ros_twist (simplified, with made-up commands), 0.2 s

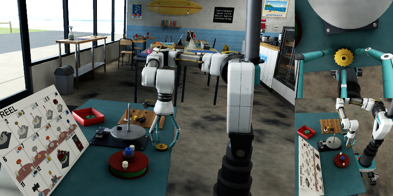R 326 49 25, 0 0 -100, -46 -89 0, 69, tips 0 -41 200, 36 21 200, -35 21 200. Base. Camera 105 1030 540, 28 -92 -29, -95 -30 5

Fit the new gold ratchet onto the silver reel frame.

twist: {linear: {x: 0.000, y: 0.002, z: -0.025}, angular: {x: 0.00, y: 0.00, z: 0.00}}
gripper: {position: 0.069}
thumb: {thumb_x: 0.000, thumb_y: 0.000, thumb_z: 0.000}
index: {index_x: 0.000, index_y: 0.000, index_z: 0.000}
middle: {middle_x: 0.000, middle_y: 0.000, middle_z: 0.000}
cmd_vel: {linear: {x: 0.000, y: 0.000}, angular: {z: 0.00}}
